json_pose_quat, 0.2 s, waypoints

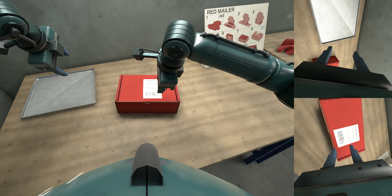R 473 -47 939, 37 9 -92, 93 0 37, 42. L 527 292 988, 52 1 -85, 85 1 52, 67. Base. Head 0 48. Camera 108 0 1269, 67 0 -74, 0 -100 0
{"right": {"position": [0.473, -0.047, 0.939], "rotation": [0.102, 0.686, 0.701, 0.166], "gripper": 0.042}, "left": {"position": [0.527, 0.292, 0.988], "rotation": [0.192, 0.675, 0.685, 0.194], "gripper": 0.067}, "base": [0.000, 0.000, 0.000], "head": [-0.001, 0.837]}

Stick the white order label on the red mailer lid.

{"right": {"position": [0.417, -0.122, 0.976], "rotation": [0.103, 0.686, 0.701, 0.165], "gripper": 0.060}, "left": {"position": [0.527, 0.292, 0.989], "rotation": [0.187, 0.680, 0.684, 0.189]}, "head": [0.011, 0.823]}
